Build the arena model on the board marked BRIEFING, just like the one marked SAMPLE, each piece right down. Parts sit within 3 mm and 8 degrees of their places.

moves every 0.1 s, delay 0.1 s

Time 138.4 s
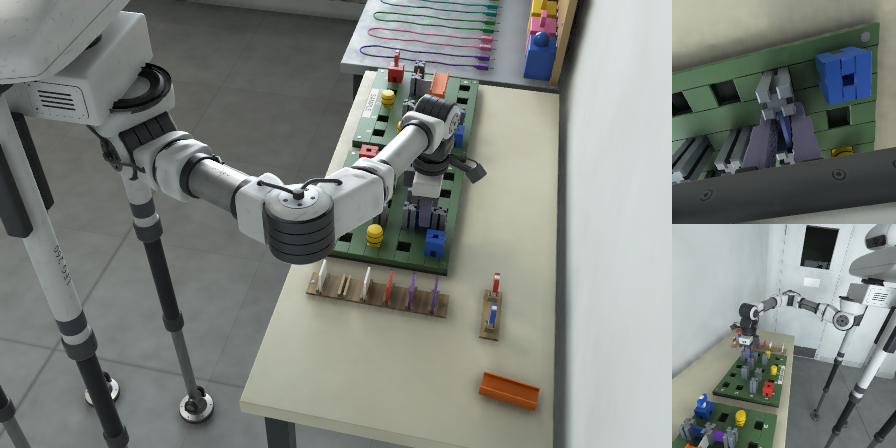C543 R545736503500600500478500402015e492669431

R500498500
R500489500
R500479500500501500500
R500476497500505500500
R500478493500509500505
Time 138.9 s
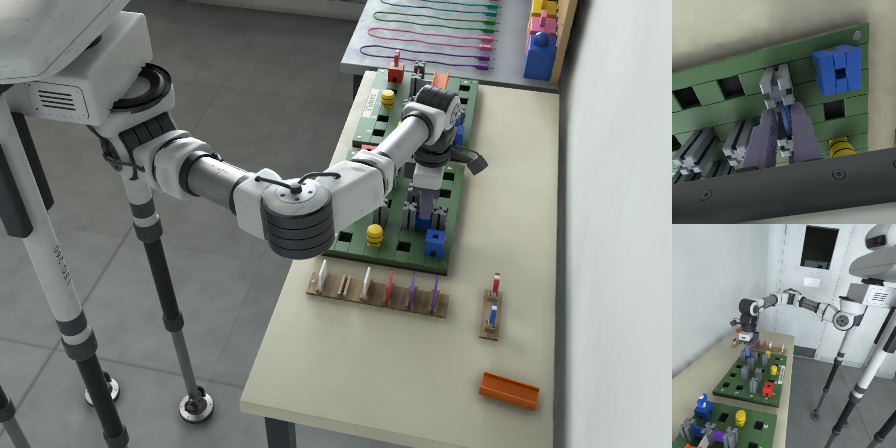C543 R545728503500600499476500403015e491665431

R500483486500516500500
R500488478500524501500
R500491470500529501500
R501493465500533500500
R501496463500535500500
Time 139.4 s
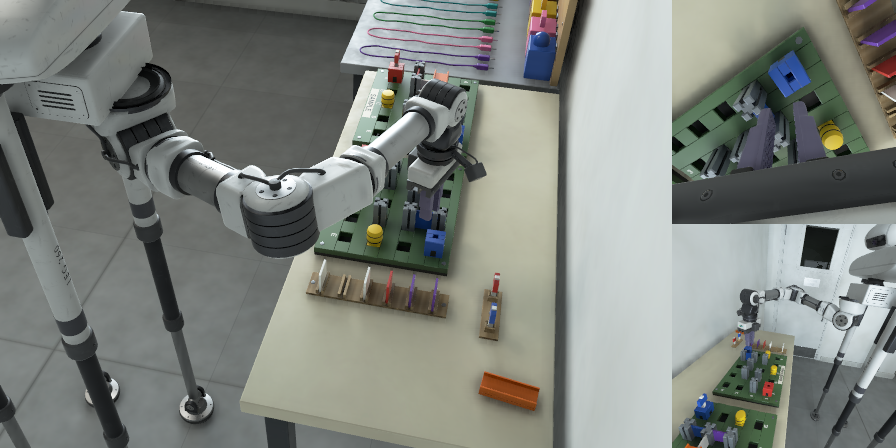C543 R545722490500600499435499424020e483660424

R501498463500535500500
R501500463500534500500
R500502463500534500500
R500505464500535500500
R501508465500534500500
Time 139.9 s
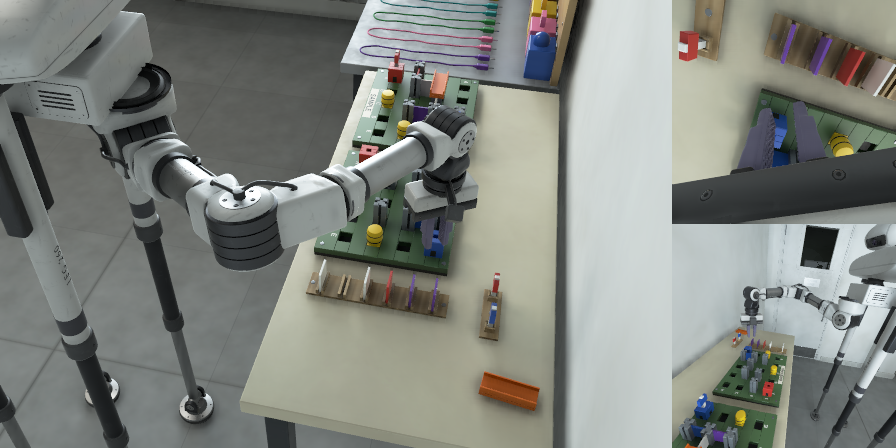C543 R545722470499600500402499480020e473658417

R501511470500530500500
R501513476500525500500
R500514485499518500500
R500512493499511499500
R500507498500506500500
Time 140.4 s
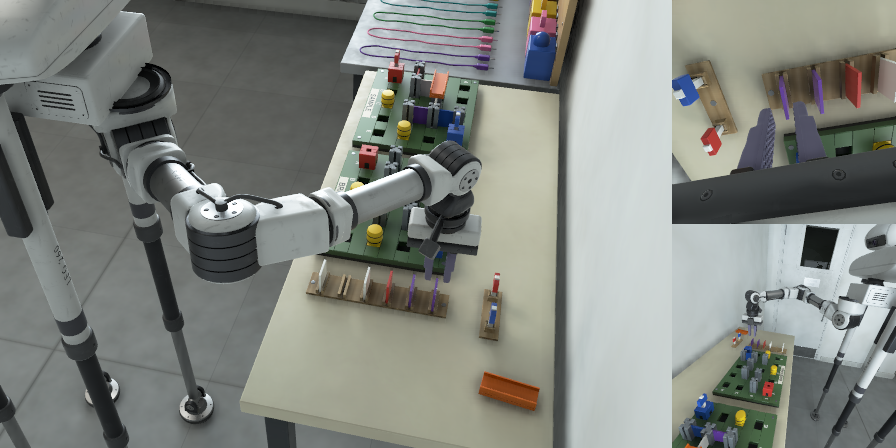C543 R546729459499600499402500521020e469660414

R500502500500502500500
hold
R500500500
R500501500
R500508501500499500500
R500516502500498500500
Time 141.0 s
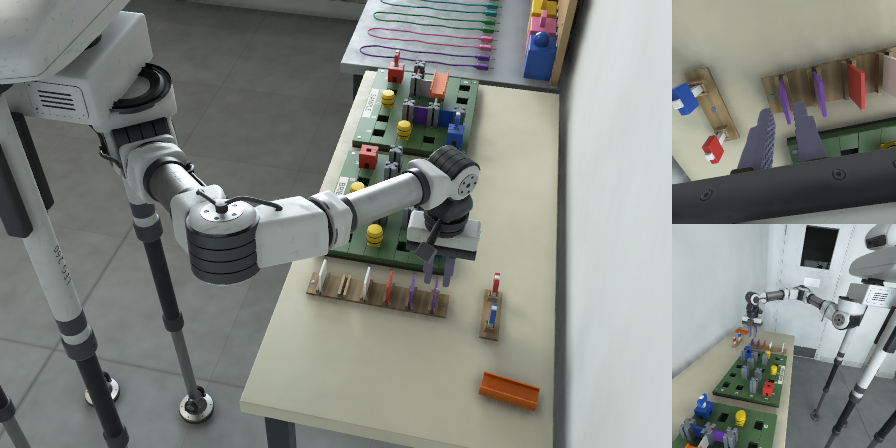C543 R546730459499600499403500522020e469661413

R500520502e503514499
R500519501
R500514501
R500509501
R500504500
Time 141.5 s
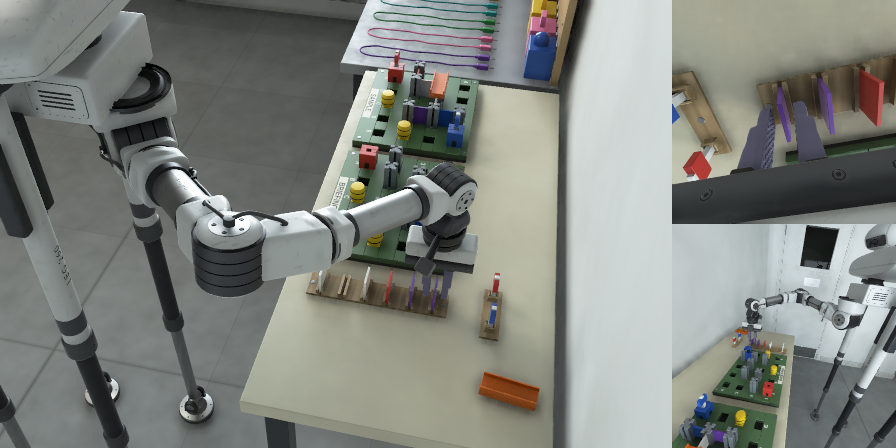C543 R546739460499600500402499521020e470666413

hold
R500500499500500500480
hold
hold
hold
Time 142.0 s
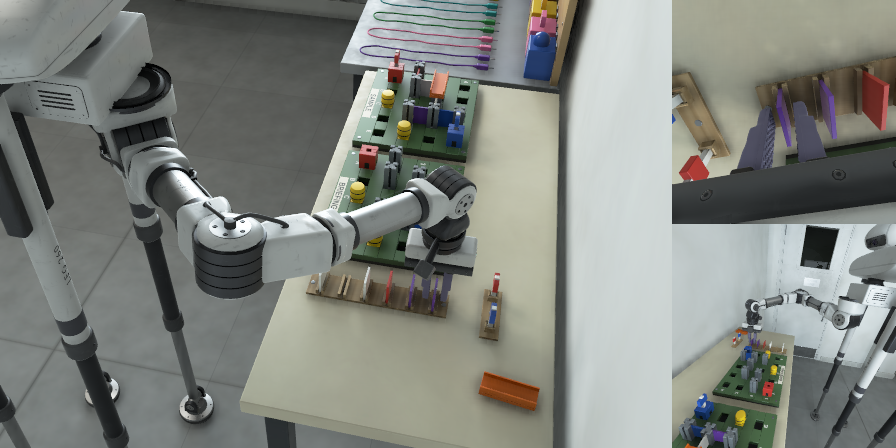C543 R546739460499600500402499521012e470666413

hold
hold
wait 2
R500488501
R500474503
R499461511
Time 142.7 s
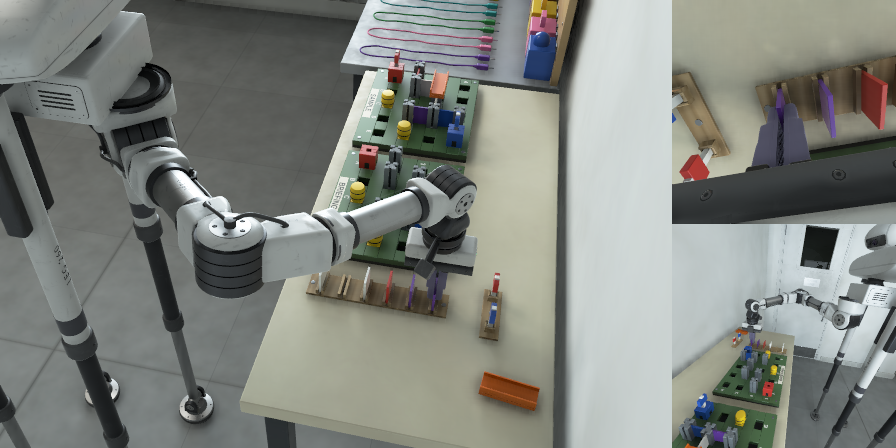C543 R546736460499600499402500521003e470663413

R498455522
R498460535
R498470545
R498481552
R497490556
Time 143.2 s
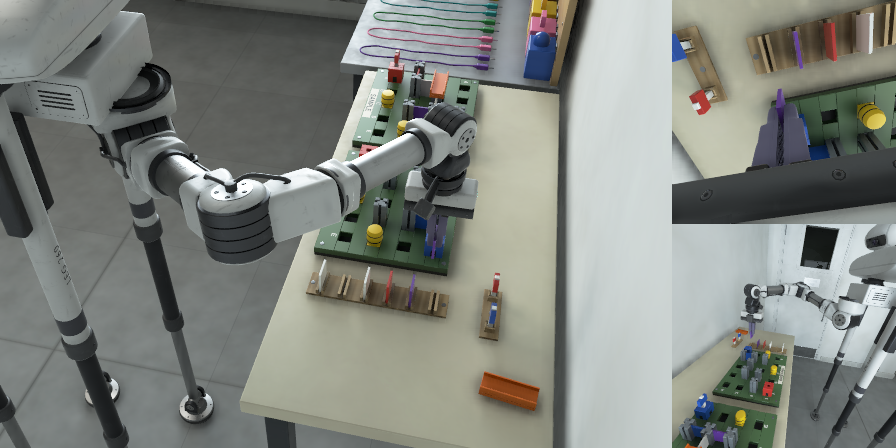C543 R545716477499600499402500521003e477653421

R497497557
R497500557
R497502557
R498503556
R498505553
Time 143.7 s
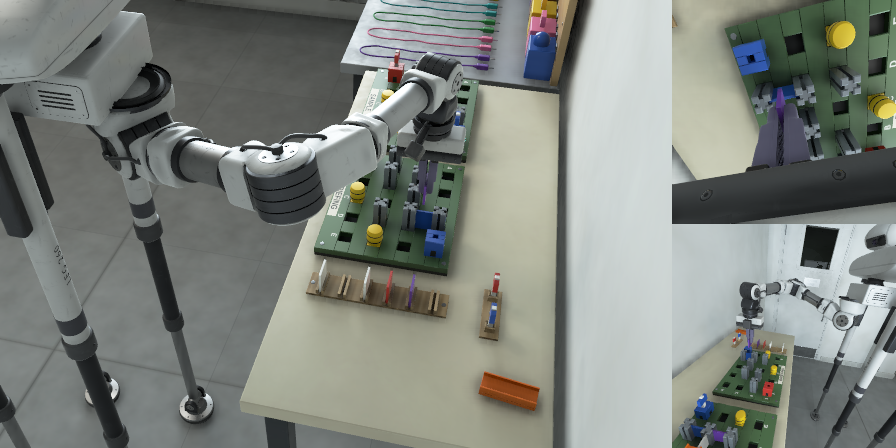C543 R543715508499600499402499521003e492651437

R498508547
R498510531501501500500
R499511515
R500508505
hold
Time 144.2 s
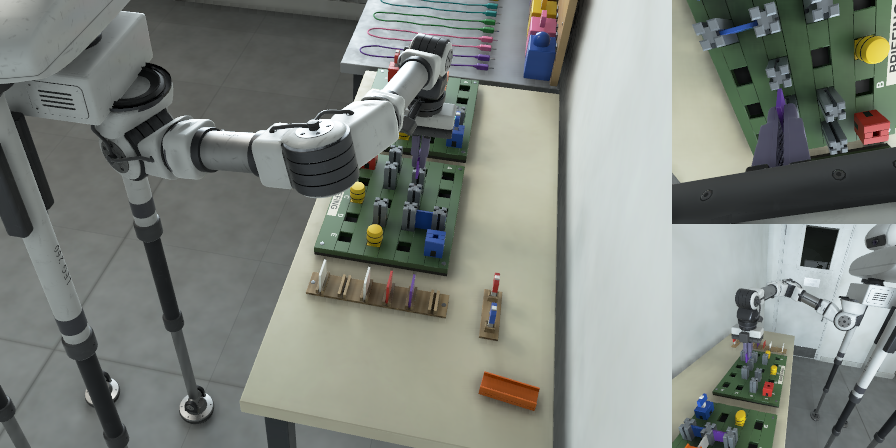C543 R542720525499600500402499522003e499653447

hold
hold
R500503499
R500506499
R500507500
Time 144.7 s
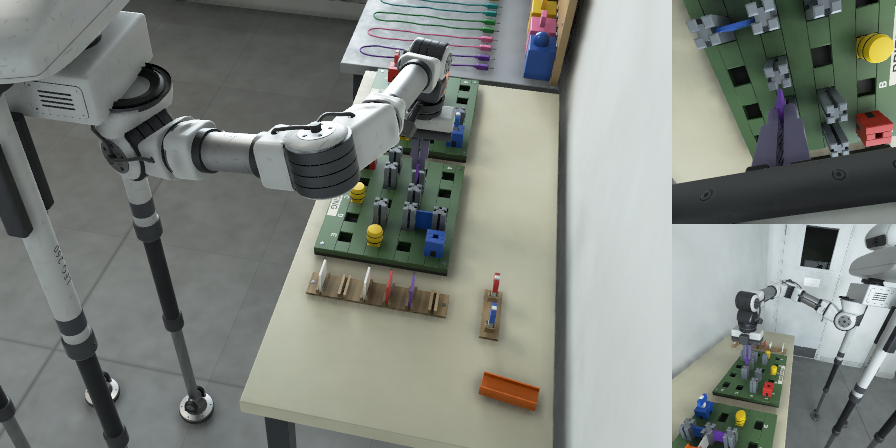C543 R542722525499600500402499522003e499654446

R500507500
R500511500
R500515500
R500519500
R500520500
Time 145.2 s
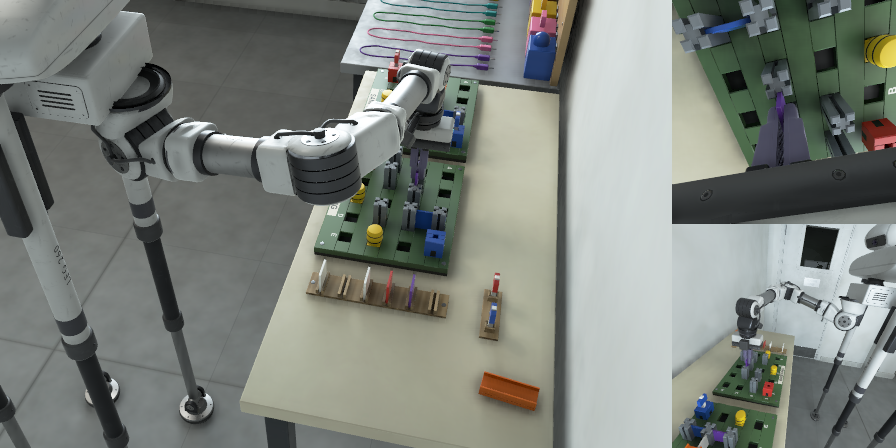C543 R542729525499600500402499522003e500657446

R500518500
R500514500
R500510500
R500507500
hold
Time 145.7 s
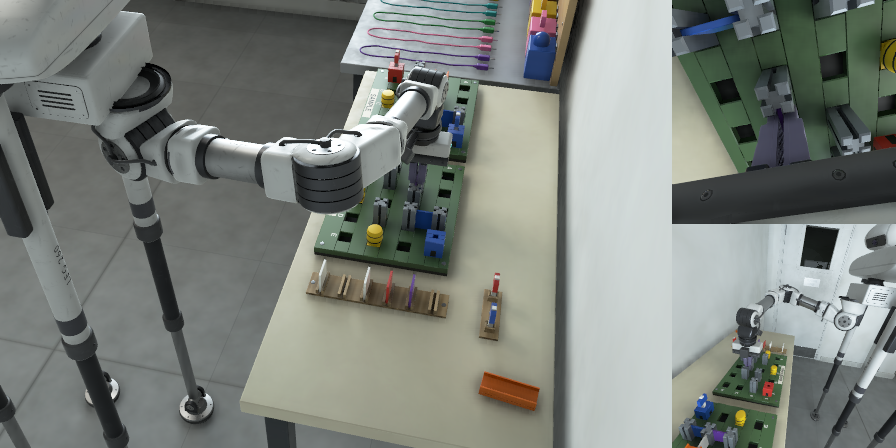C543 R542736525499600500402499522003e501661447

R500501500
hold
hold
R501501500500500500512
hold
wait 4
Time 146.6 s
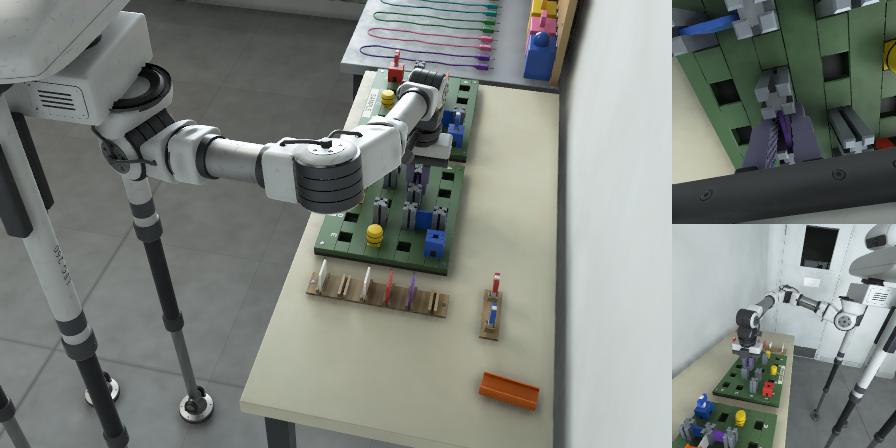C543 R542736525499600499402499522015e501661447

hold
R500499500
hold
hold
R500493500
R499482500
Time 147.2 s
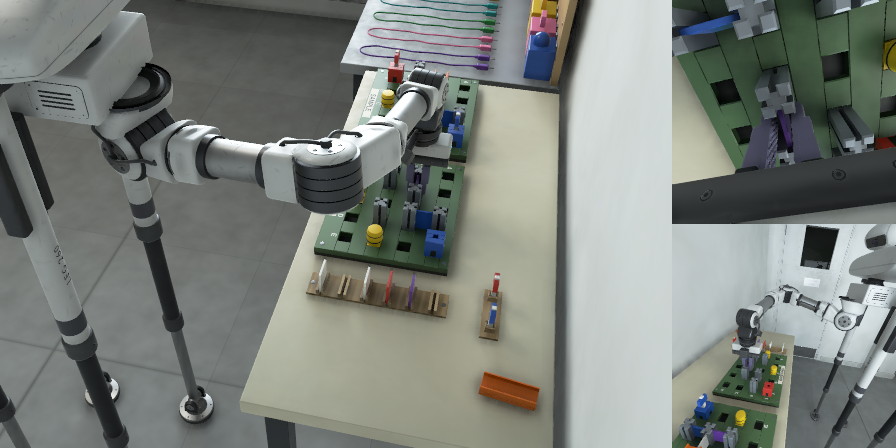C543 R542736525499600500402499522015e501660447

R501475497500497500500
R503475492500491500500
R508479482500484500529
R513485471500478500500
R518490461500473500500
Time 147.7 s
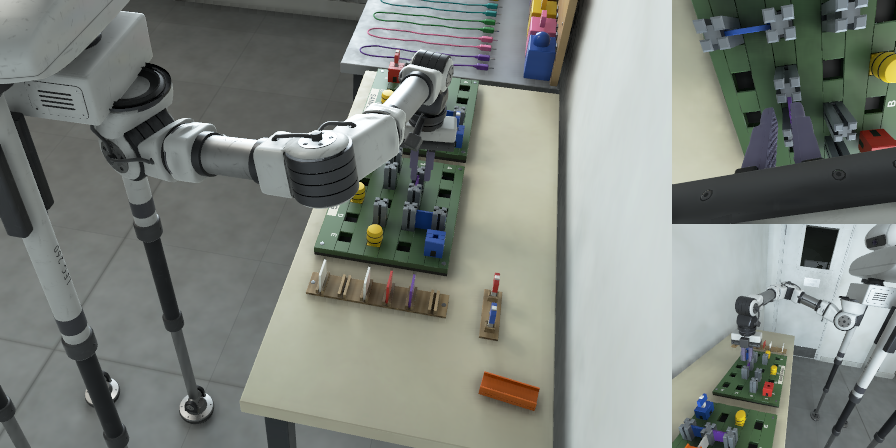C543 R545724520500600500400500504015e497656442

R521494455500468500500
R523497452500465500500
R523499451499464500500
R523500451499464500500
R524500450500464500500
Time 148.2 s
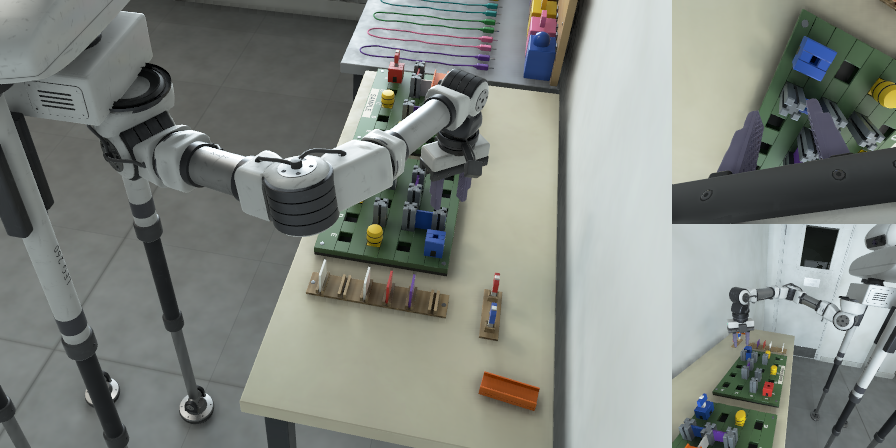C543 R557721495500600500416499446044e491660432

R523502450500465500500
R523504452500465500500
R521504455499467500500
R518505461499471500500
R514508471500478500500
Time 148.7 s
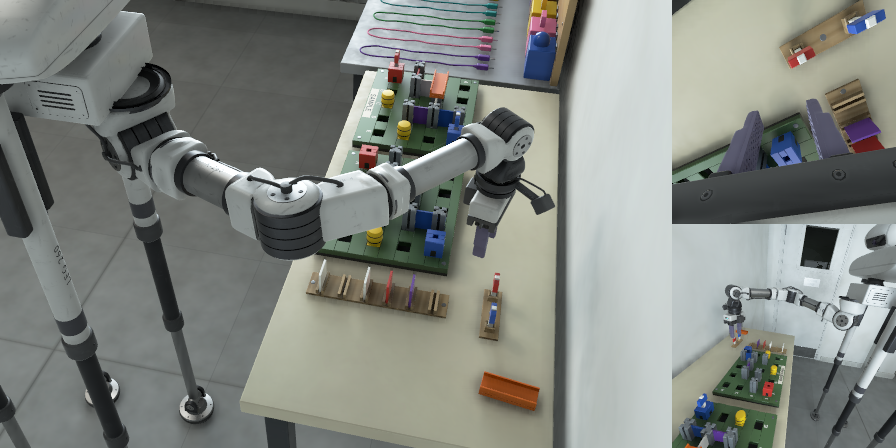C543 R569723469499600500464500407044e489665428

R509510482500486499500
R504508491499492499500
R501504497
hold
R500500500500500500500
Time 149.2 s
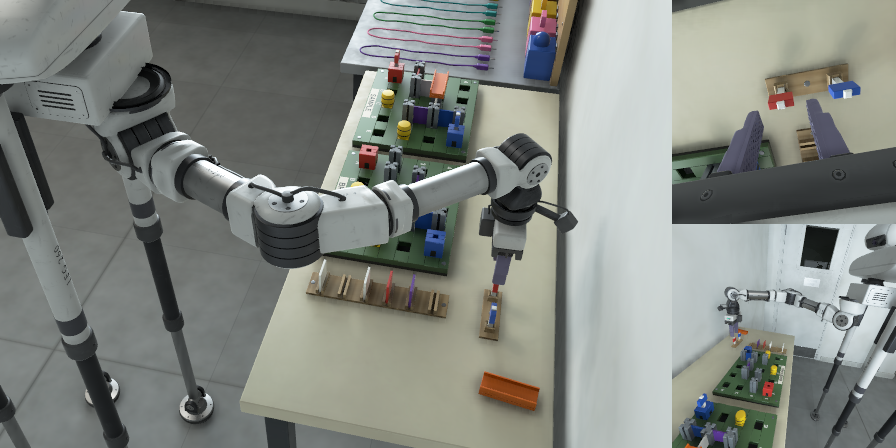C543 R572726462500600499483499402044e489667428

hold
hold
R501508502500502500500
R501516502500504500500
R501520501500504500500
R500519501
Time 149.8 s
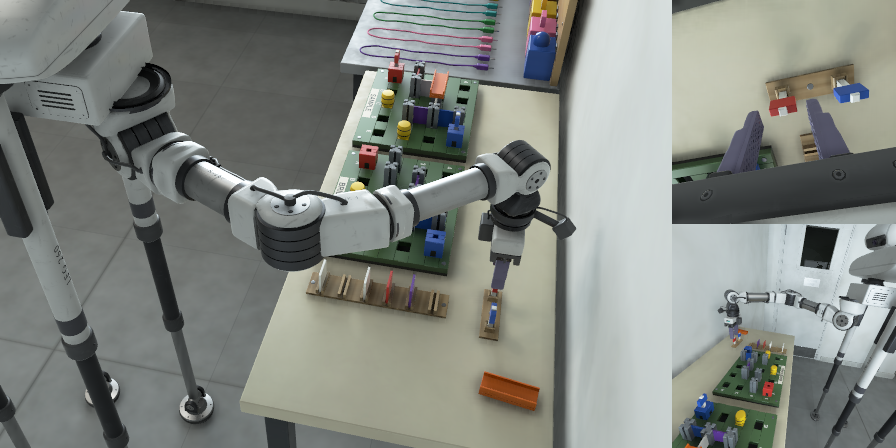C543 R572732463500600499479499402044e489670428

R500514501
R500509500
hold
hold
R500500500500500500460
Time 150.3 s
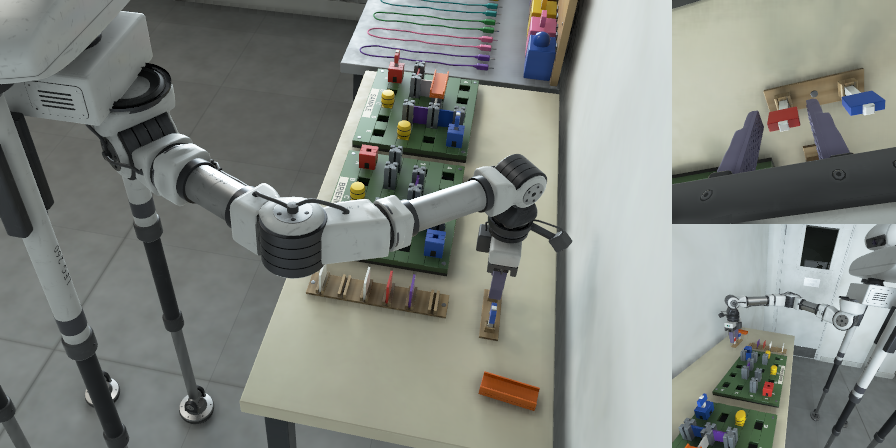C543 R572736463500600500478500402044e489672428

R500500500500500500460
R500501500500500500460
R500501500500500500463
hold
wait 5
R500488501
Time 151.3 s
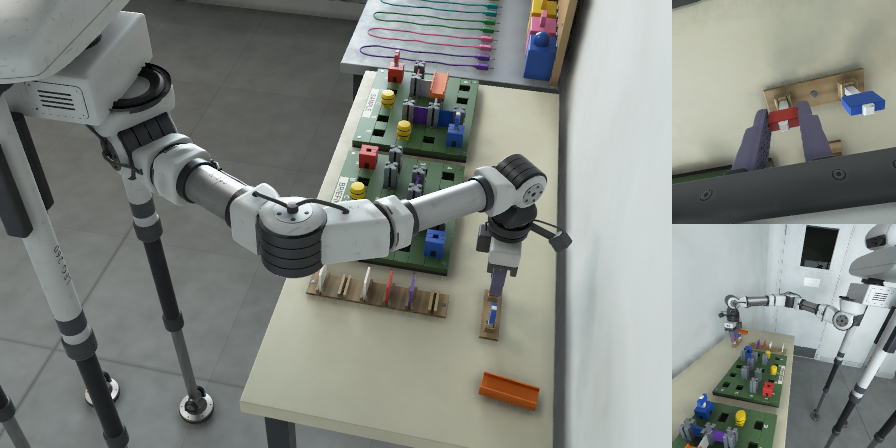C543 R572736463500600500478499402027e489672428

R499475503
R492464512
R485461524
R479466534
R475474542
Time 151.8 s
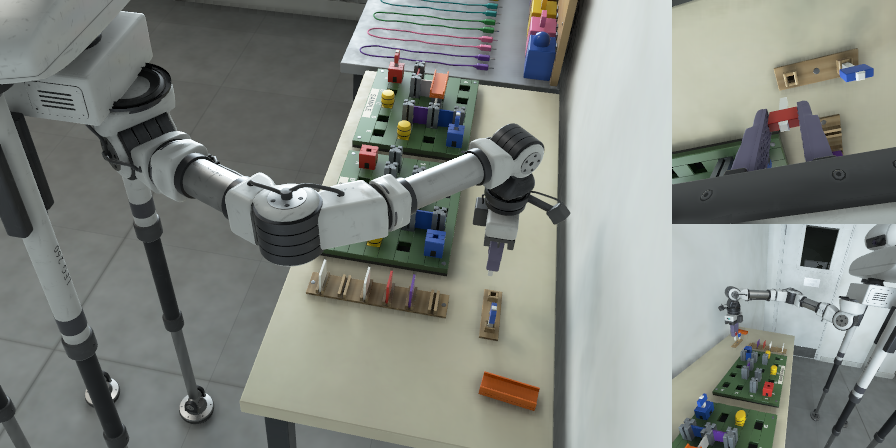C543 R568721470500600499478499402027e488663428

R473482546
R472487548
R472492549
R471495549
R471498549
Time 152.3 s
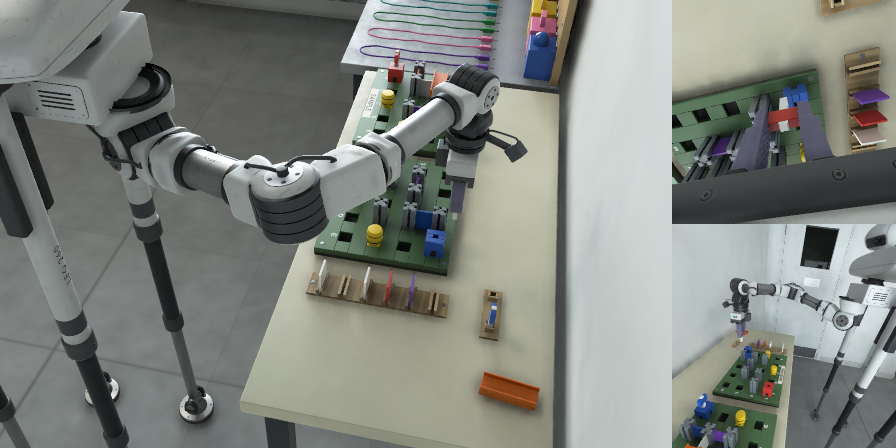C543 R553713495500600499478499402027e490657432

R471500549
R471500549
R471500549
R471500549
R471501549
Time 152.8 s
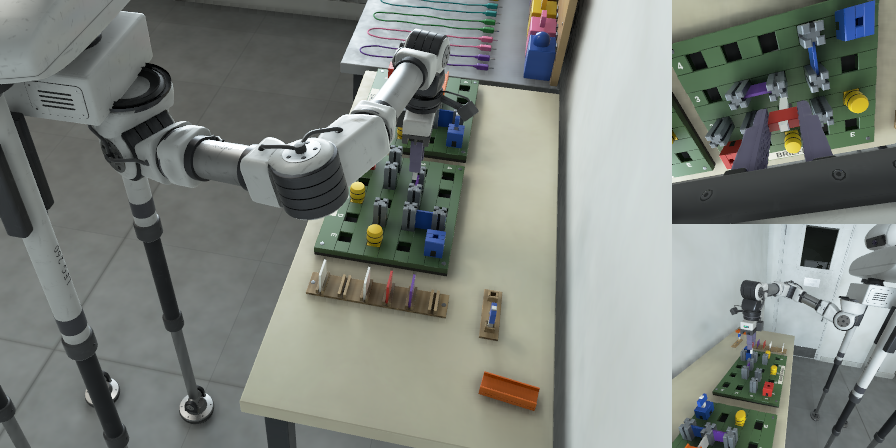C543 R537712522500600499478499402027e497655443

R471501549
R472503548
R474509545
R477515539
R486517525
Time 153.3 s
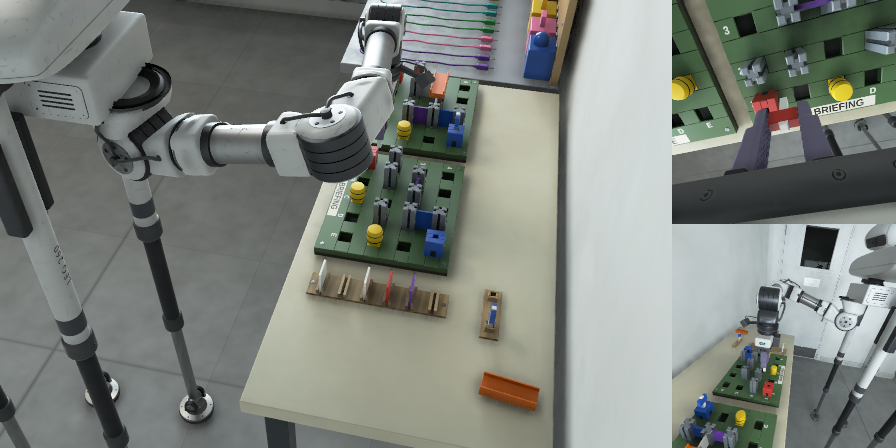C543 R522715547500600499478499402027e506654460

R494516511
R498510502
R500503500
hold
hold
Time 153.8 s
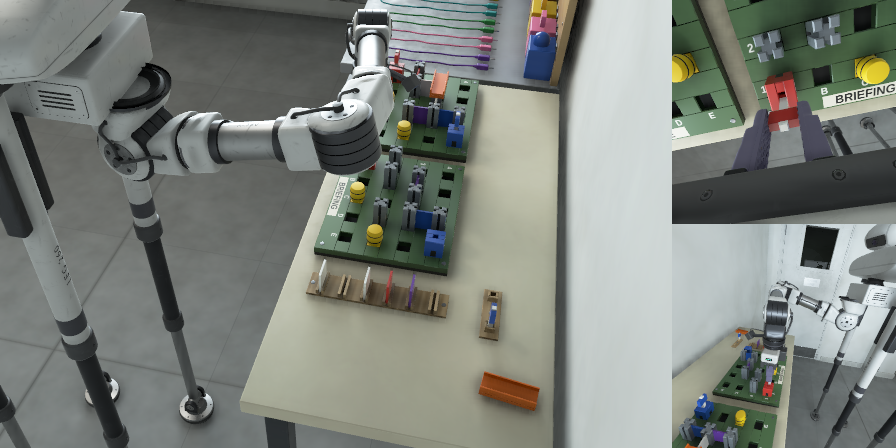C543 R519721552500600499478499402027e507656463

R502501500
R503503500
R502505500
R501506500
R500507500
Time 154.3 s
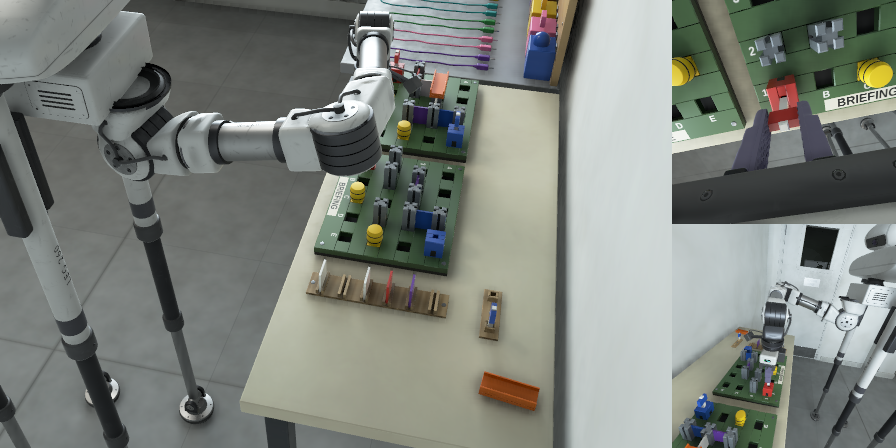C543 R520722552500600499478499402027e507657463

R500507500
R500507500
R500507500
R500507500
R500506500
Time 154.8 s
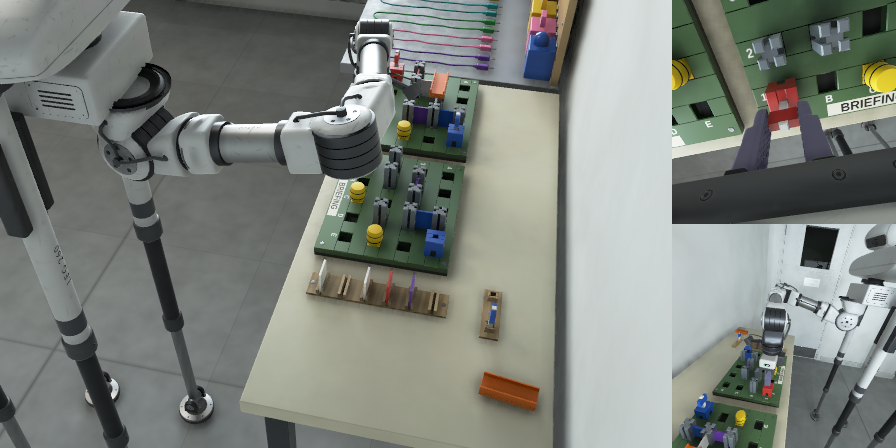C543 R520726552500600499478499402027e508659463

hold
hold
R500501500500500500512
hold
hold
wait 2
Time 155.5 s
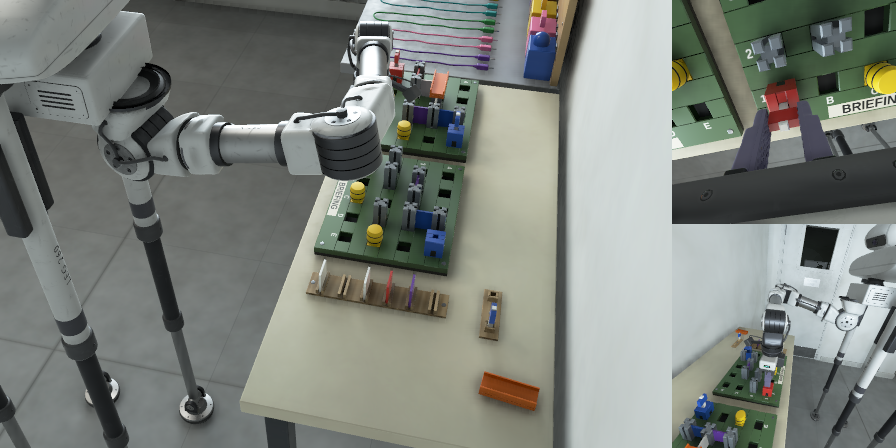C543 R520727552500600499478499402039e508659463

hold
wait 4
R500498500
R500489500
R499479498500501500500
R497476488500507500500
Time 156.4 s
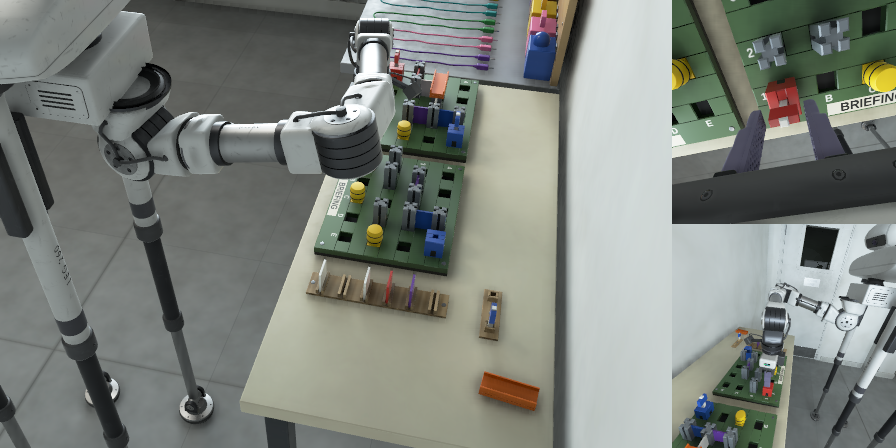C543 R520722552500600499478499403039e507657463

R493479475500515500481
R490485462500521500500
R487490453500525500500
R486495449500527500500
R485498448500527501500
